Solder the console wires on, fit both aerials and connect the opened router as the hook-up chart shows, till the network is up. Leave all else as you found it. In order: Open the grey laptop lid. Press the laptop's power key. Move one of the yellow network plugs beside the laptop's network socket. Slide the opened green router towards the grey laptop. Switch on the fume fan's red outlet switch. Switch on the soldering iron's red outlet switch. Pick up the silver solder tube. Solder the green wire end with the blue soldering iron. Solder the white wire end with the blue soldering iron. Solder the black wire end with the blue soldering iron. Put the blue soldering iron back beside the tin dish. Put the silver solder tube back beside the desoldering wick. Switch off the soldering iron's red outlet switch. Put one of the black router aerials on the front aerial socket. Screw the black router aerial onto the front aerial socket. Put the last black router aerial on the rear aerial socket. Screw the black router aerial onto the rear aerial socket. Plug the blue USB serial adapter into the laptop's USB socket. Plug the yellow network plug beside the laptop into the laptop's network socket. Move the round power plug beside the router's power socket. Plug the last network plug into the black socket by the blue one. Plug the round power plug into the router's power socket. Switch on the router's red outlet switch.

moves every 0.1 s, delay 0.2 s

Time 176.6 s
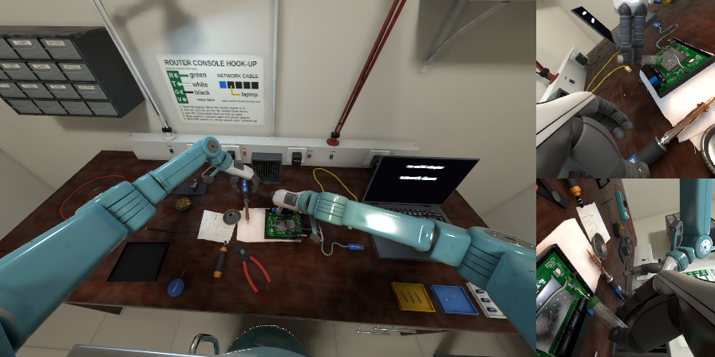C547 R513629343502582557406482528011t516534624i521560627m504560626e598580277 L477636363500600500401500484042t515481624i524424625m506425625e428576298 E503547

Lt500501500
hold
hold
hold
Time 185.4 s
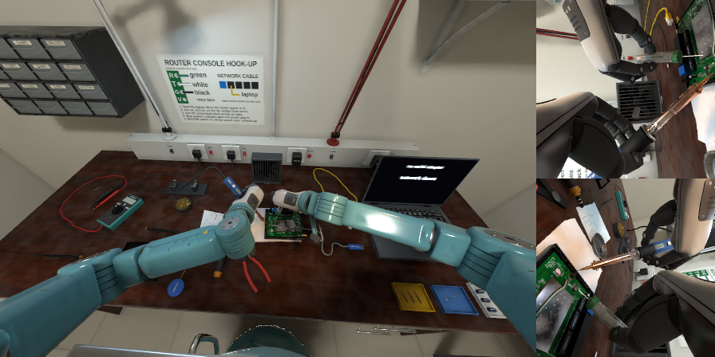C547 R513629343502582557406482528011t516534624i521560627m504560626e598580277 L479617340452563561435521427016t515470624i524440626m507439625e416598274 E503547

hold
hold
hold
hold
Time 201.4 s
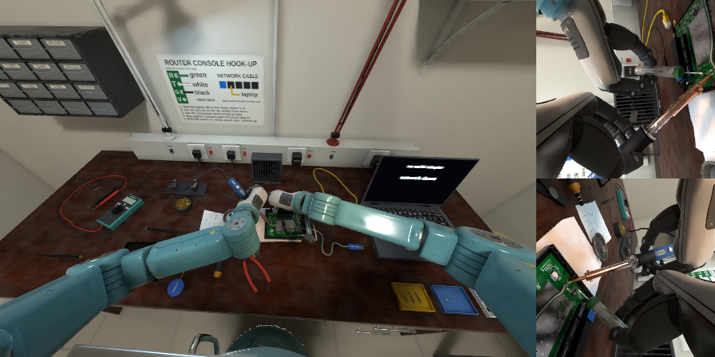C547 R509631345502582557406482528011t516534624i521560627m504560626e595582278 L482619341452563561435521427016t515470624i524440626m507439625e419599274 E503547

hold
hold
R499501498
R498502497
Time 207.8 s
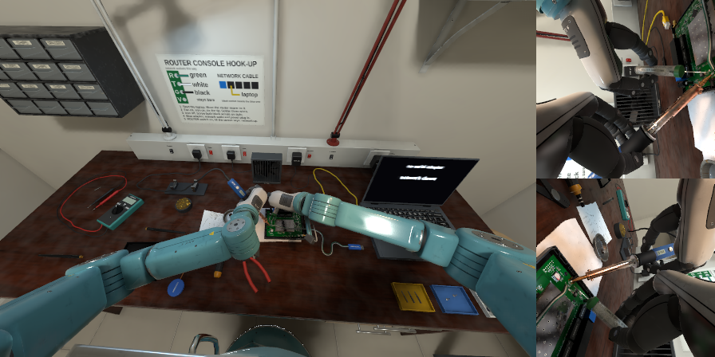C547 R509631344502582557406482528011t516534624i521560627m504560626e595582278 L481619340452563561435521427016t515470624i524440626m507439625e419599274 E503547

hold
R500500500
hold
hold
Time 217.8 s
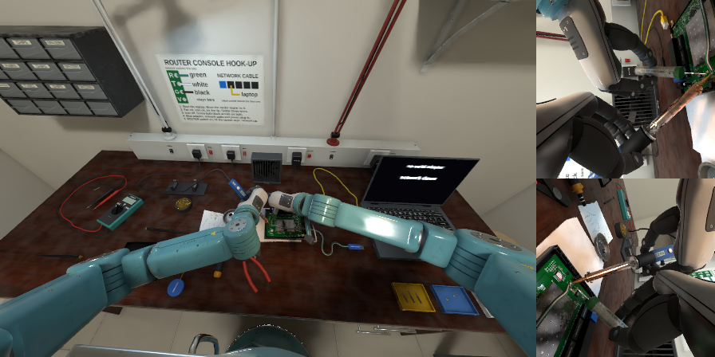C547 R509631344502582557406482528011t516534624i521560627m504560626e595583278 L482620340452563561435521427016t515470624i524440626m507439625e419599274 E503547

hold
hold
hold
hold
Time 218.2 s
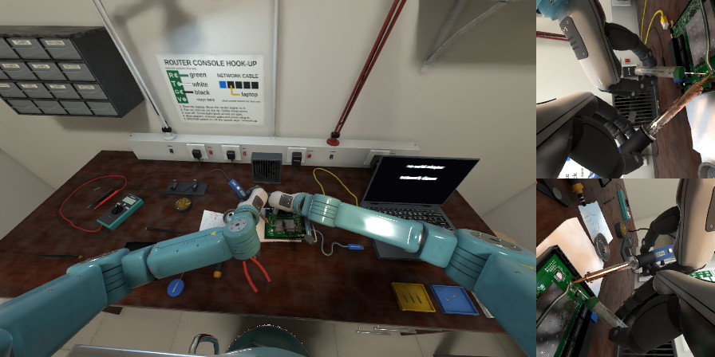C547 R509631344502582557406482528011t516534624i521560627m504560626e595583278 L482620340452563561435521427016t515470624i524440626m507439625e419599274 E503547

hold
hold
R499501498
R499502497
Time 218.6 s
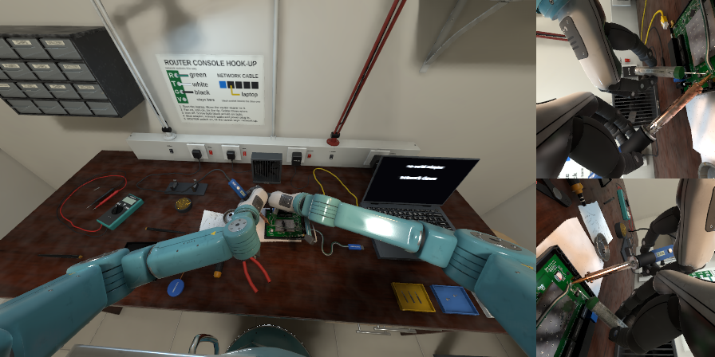C547 R509631344502582557406482528011t516534624i521560627m504560626e595583278 L482620340452563561435521427016t515470624i524440626m507439625e419599274 E503547

hold
R500501498
hold
hold
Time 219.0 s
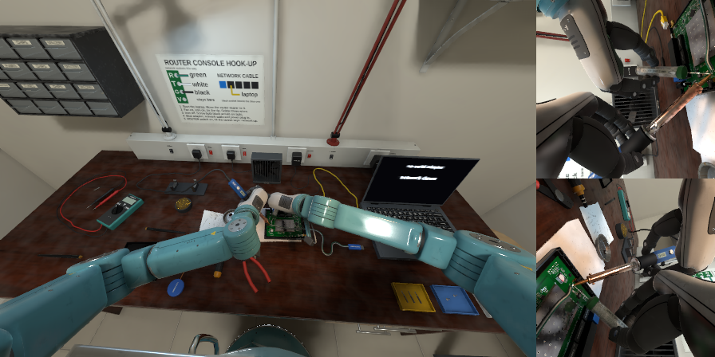C547 R509632343502582557406482528011t516534624i521560627m504560626e595584277 L482620340452563561435521427016t515470624i524440626m507439625e419599274 E503547

R501498502
R502497504
R501496503
R499496500e501494504
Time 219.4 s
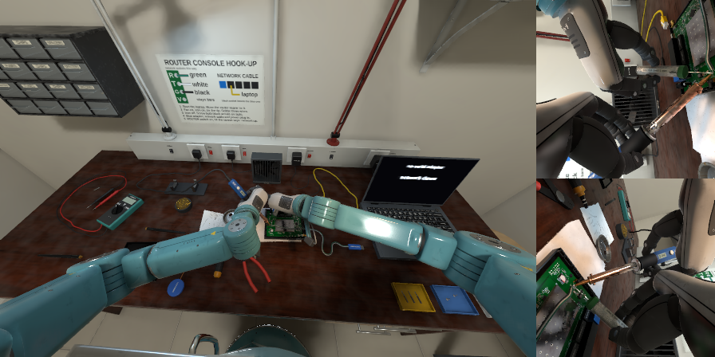C547 R509632343502582557406482528011t516534624i521560627m504560626e595583277 L482620340452563561435521427016t515470624i524440626m507439625e419599274 E503547

R499496499e500495503
R500498500
hold
hold
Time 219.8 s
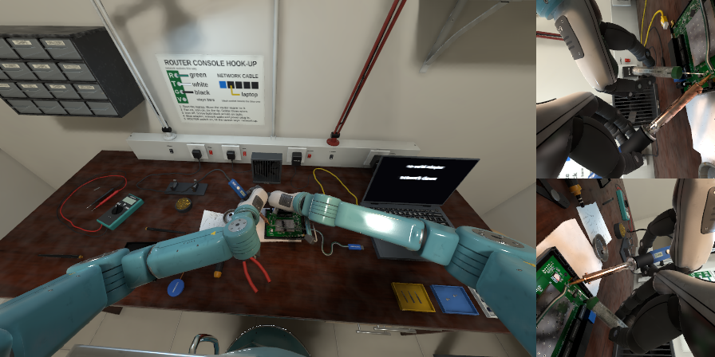C547 R509630344502582557406482528011t516534624i521560627m504560626e595581278 L482620341452563561435521427016t515470624i524440626m507439625e419599274 E503547

hold
hold
L499498500
L498497501
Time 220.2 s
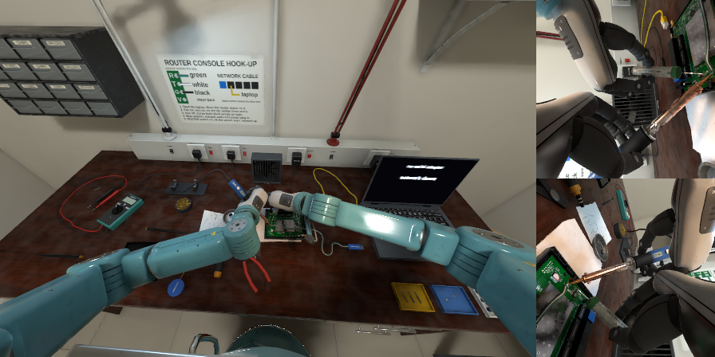C547 R509630344502582557406482528011t516534624i521560627m504560626e595582278 L482620341452563561435521427016t515470624i524440626m507439625e419599274 E503547

L499496500
L500497498
hold
hold
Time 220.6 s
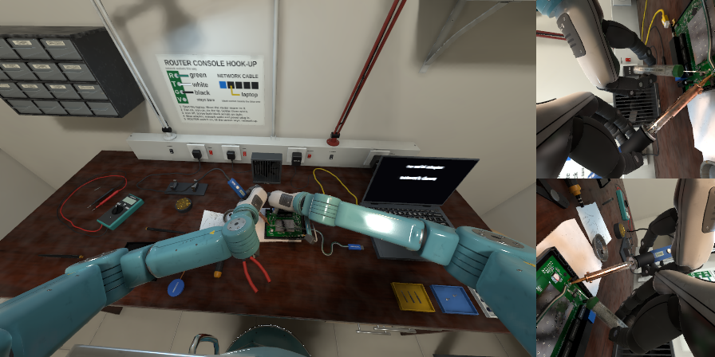C547 R509630344502582557406482528011t516534624i521560627m504560626e595582278 L481619341452563561435521427016t515470624i524440626m507439625e419599274 E503547

L500500499
hold
hold
hold
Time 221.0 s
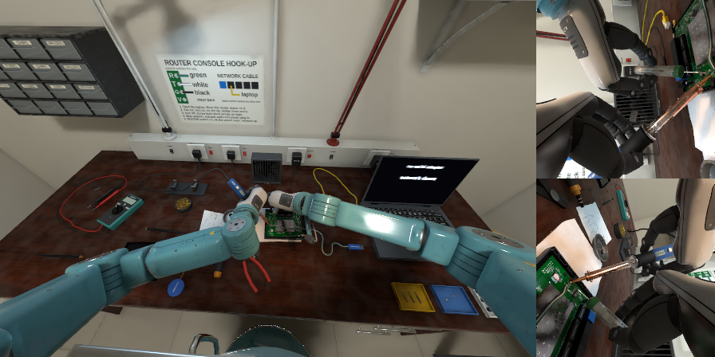C547 R509630344502582557406482528011t516534624i521560627m504560626e595582278 L482619340452563561435521427016t515470624i524440626m507439625e419599274 E503547

hold
hold
hold
hold
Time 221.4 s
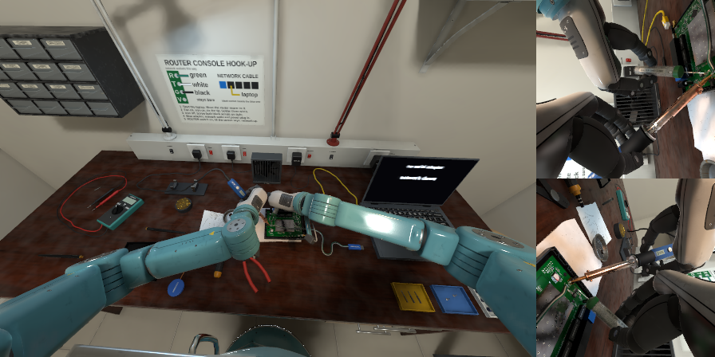C547 R509630344502582557406482528011t516534624i521560627m504560626e595582278 L481619340452563561435521427016t515470624i524440626m507439625e419599274 E503547

hold
hold
hold
hold
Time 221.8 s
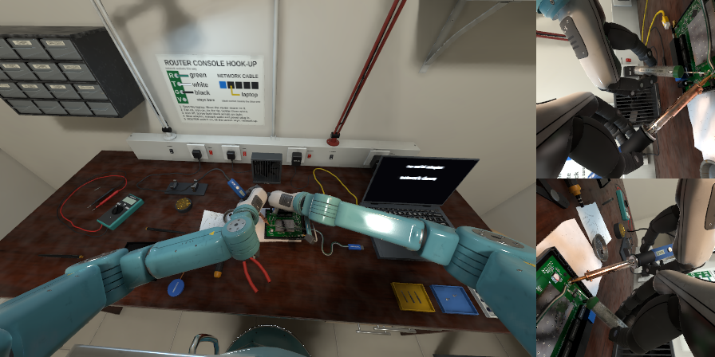C547 R509630344502582557406482528011t516534624i521560627m504560626e595582278 L481619340452563561435521427016t515470624i524440626m507439625e419599274 E503547

hold
hold
hold
hold
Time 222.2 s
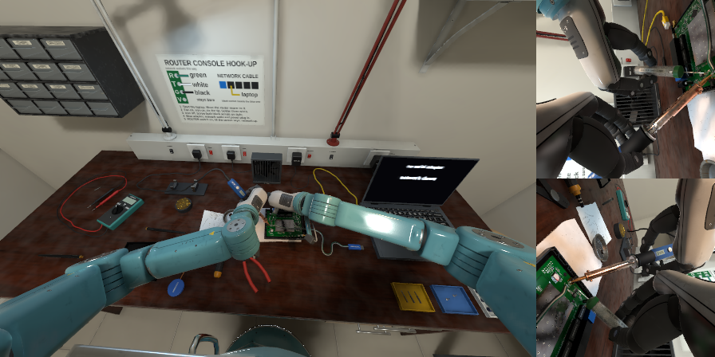C547 R509630344502582557406482528011t516534624i521560627m504560626e595582278 L481619340452563561435521427016t515470624i524440626m507439625e419599274 E503547

hold
hold
hold
hold
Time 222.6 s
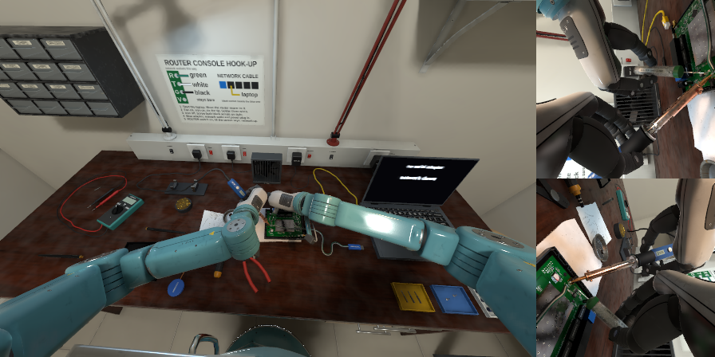C547 R509630344502582557406482528011t516534624i521560627m504560626e595582278 L482619340452563561435521427016t515470624i524440626m507439625e419599274 E503547

hold
hold
hold
hold
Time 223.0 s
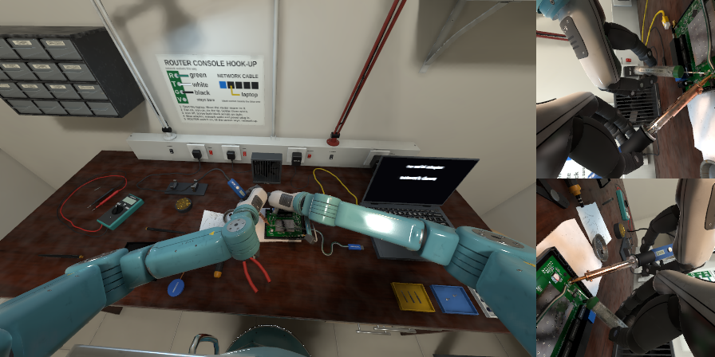C547 R509630344502582557406482528011t516534624i521560627m504560626e595582278 L482619340452563561435521427016t515470624i524440626m507439625e419599274 E503547

hold
hold
R500502500 L501501500
R499504499 L501502500
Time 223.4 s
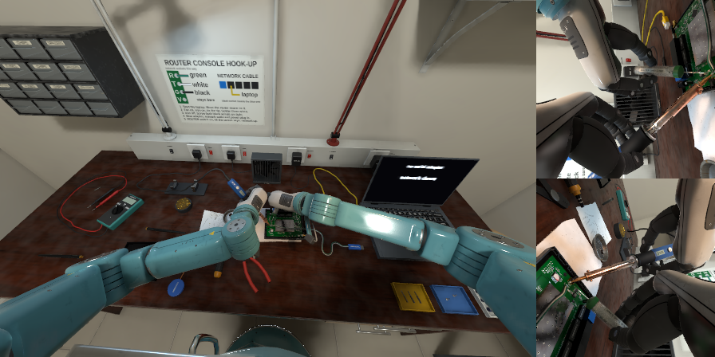C547 R509630344502582557406482528011t516534624i521560627m504560626e595582278 L482619340452563561435521427016t515470624i524440626m507439625e419599274 E503547

L501502500
R500501500
hold
hold
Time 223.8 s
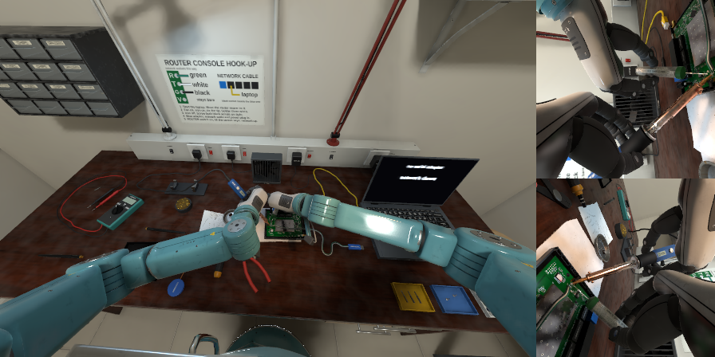C547 R509632344502582557406482528011t516534624i521560627m504560626e595582278 L482620340452563561435521427016t515470624i524440626m507439625e419599274 E503547

hold
R500500499 L500500499
R500500498 L500501499
L500501499
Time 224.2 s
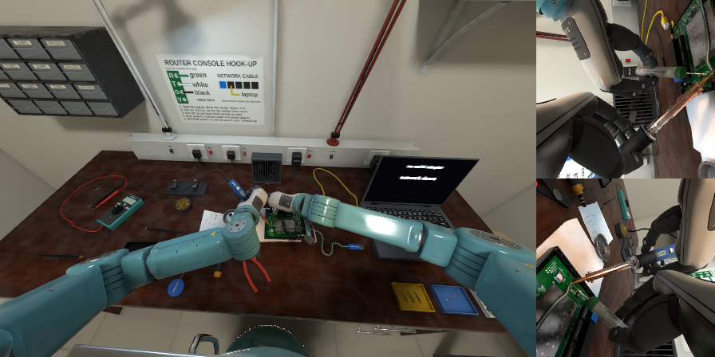C547 R509632344502582557406482528011t516534624i521560627m504560626e595582278 L482620340452563561435521427016t515470624i524440626m507439625e419599274 E503547

hold
hold
hold
hold
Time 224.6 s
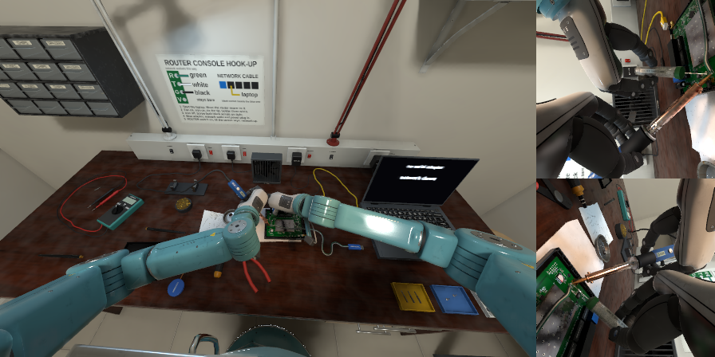C547 R509632343502582557406482528011t516534624i521560627m504560626e595583278 L482620340452563561435521427016t515470624i524440626m507439625e419599274 E503547

hold
hold
hold
hold
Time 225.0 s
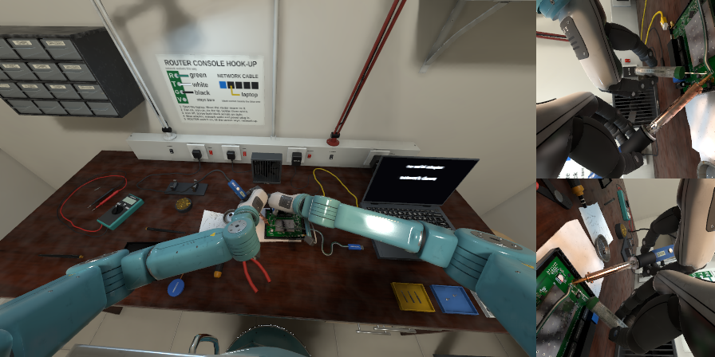C547 R509632343502582557406482528011t516534624i521560627m504560626e595583278 L482620340452563561435521427016t515470624i524440626m507439625e419599274 E503547

hold
hold
R500501499
R499502498
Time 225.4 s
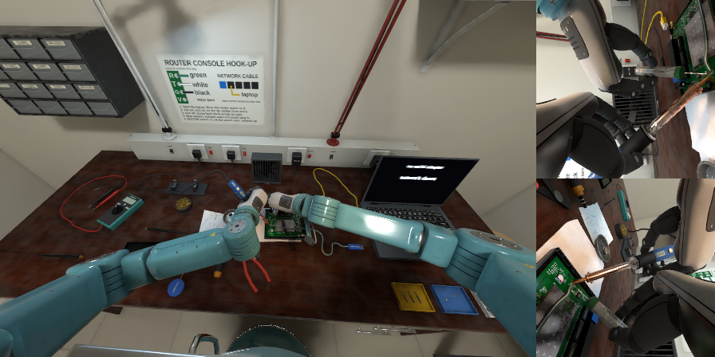C547 R509632343502582557406482528011t516534624i521560627m504560626e595583278 L482620340452563561435521427016t515470624i524440626m507439625e419599274 E503547

R499502498
hold
R500500499
hold
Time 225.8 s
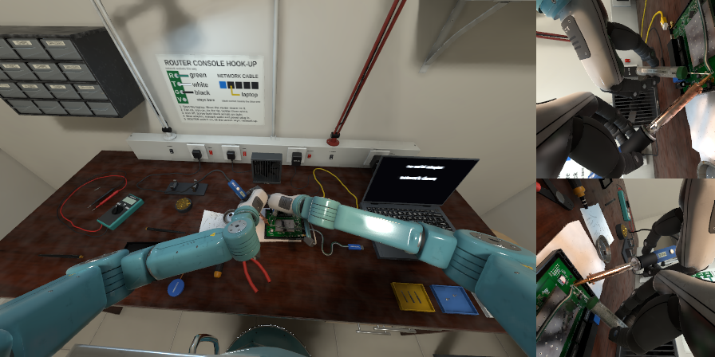C547 R509632343502582557406482528011t516534624i521560627m504560626e595583277 L482620340452563561435521427016t515470624i524440626m507439625e419599274 E503547

R502499502
R502497505
R499494505
R496492503
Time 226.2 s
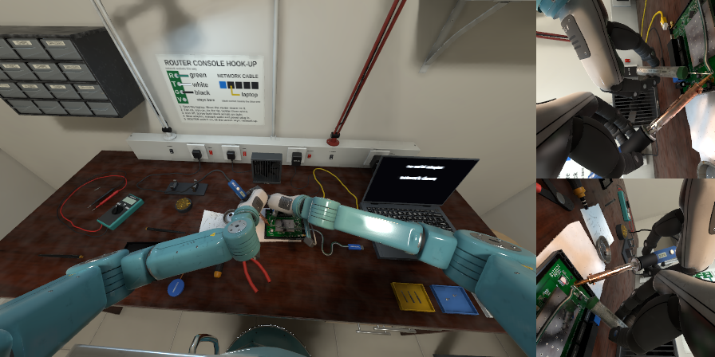C547 R509632343502582557406482528011t516534624i521560627m504560626e595583278 L482620340452563561435521427016t515470624i524440626m507439625e419599274 E503547

R497495502
R499498501
hold
hold
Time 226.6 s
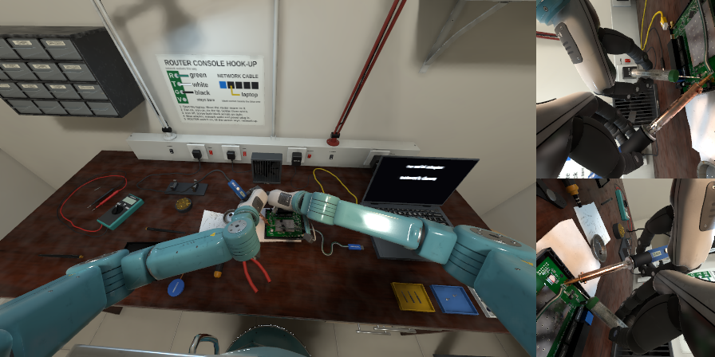C547 R508630344502582557406482528011t516534624i521560627m504560626e594582279 L482620340452563561435521427016t515470624i524440626m507439625e419599274 E503547

hold
hold
hold
hold
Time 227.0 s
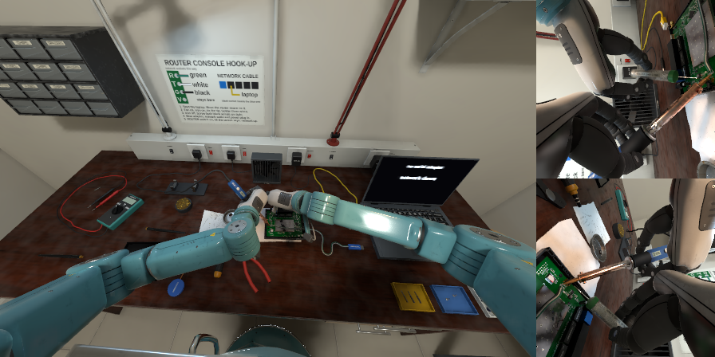C547 R508630344502582557406482528011t516534624i521560627m504560626e594581279 L482620340452563561435521427016t515470624i524440626m507439625e419599274 E503547

hold
hold
hold
hold
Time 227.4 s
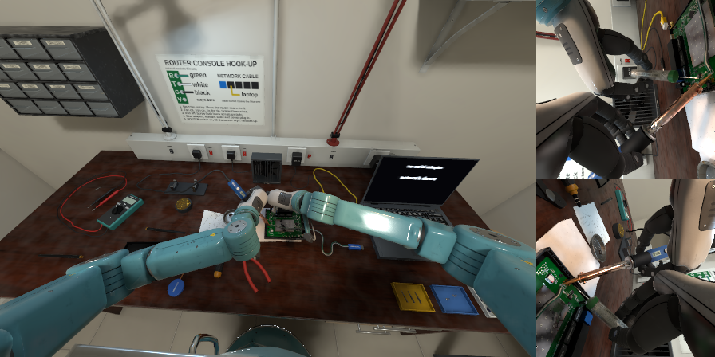C547 R508630344502582557406482528011t516534624i521560627m504560626e594582279 L482620340452563561435521427016t515470624i524440626m507439625e419599274 E503547

hold
hold
hold
hold
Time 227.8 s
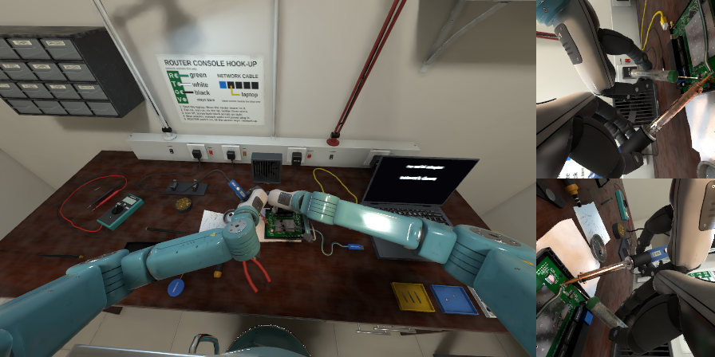C547 R508630344502582557406482528011t516534624i521560627m504560626e594582279 L482620340452563561435521427016t515470624i524440626m507439625e419599274 E503547

L499498500
L498496501
L497495501
L497496501
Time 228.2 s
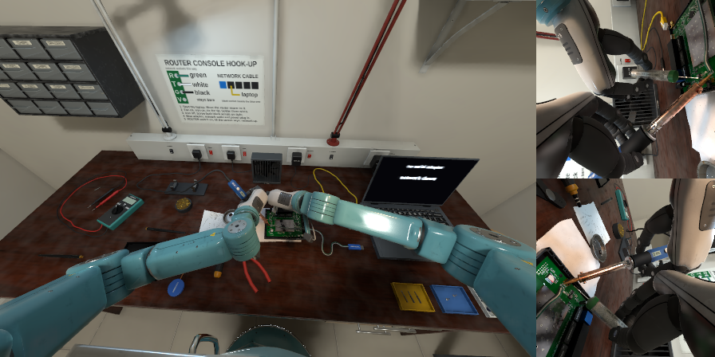C547 R508630344502582557406482528011t516534624i521560627m504560626e594582279 L482620340452563561435521427016t515470624i524440626m507439625e418599274 E503547

L498497501
hold
hold
hold
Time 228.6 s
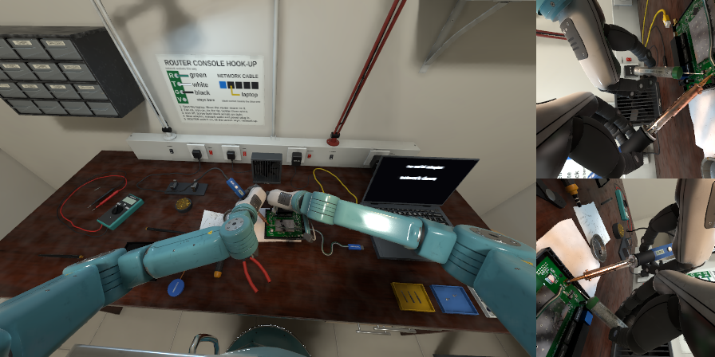C547 R508630344502582557406482528011t516534624i521560627m504560626e594582279 L481618340452563561435521427016t515470624i524440626m507439625e418598274 E503547

hold
hold
hold
hold
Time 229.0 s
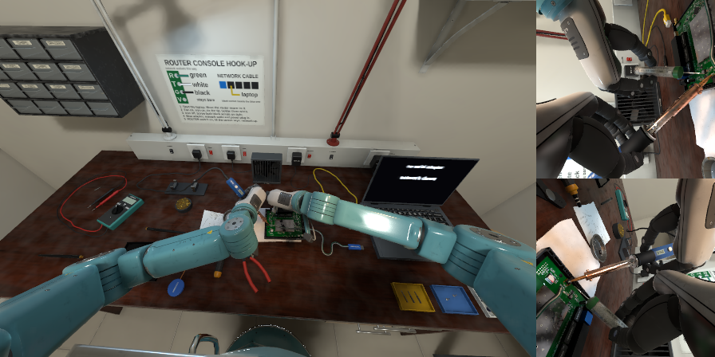C547 R508630344502582557406482528011t516534624i521560627m504560626e594582279 L481618340452563561435521427016t515470624i524440626m507439625e418598274 E503547

hold
hold
hold
hold
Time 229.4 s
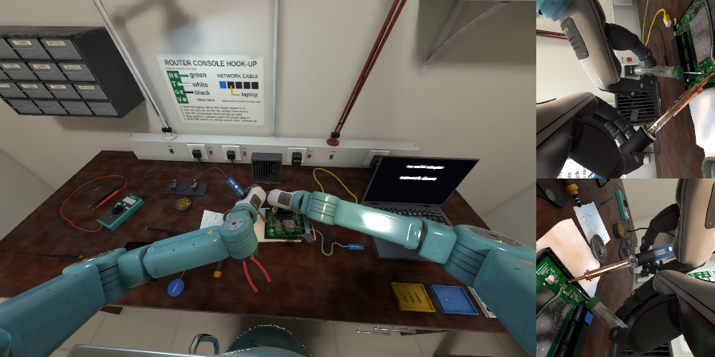C547 R508630344502582557406482528011t516534624i521560627m504560626e594582279 L481618340452563561435521427016t515470624i524440626m507439625e418598274 E503547

hold
hold
hold
hold
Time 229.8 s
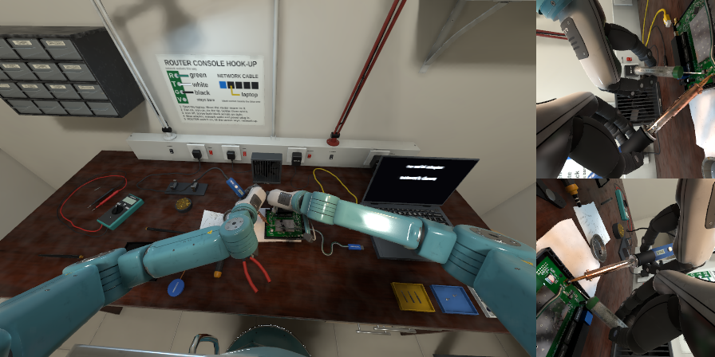C547 R508630344502582557406482528011t516534624i521560627m504560626e594582279 L481618340452563561435521427016t515470624i524440626m507439625e418598274 E503547

hold
hold
hold
hold
